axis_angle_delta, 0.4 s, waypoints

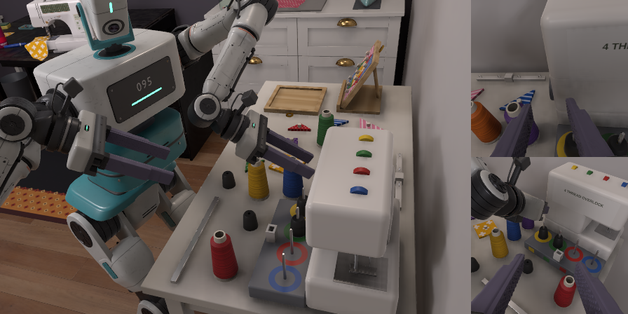R 378 -180 268, 53 62 -57, 75 -66 -3, 69. L 539 81 153, 71 41 -57, 50 -87 -1, 46. Base. Camera 899 -585 703, -53 63 -56, 80 59 -11

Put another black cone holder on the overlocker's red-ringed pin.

right position: 1.2 11.7 -7.2; rotation: -0.77 0.46 0.45 13.4; gripper: 5.6
left position: -3.1 12.6 1.5; rotation: -0.33 0.80 -0.50 15.9
base: 0.0 0.0 0.0
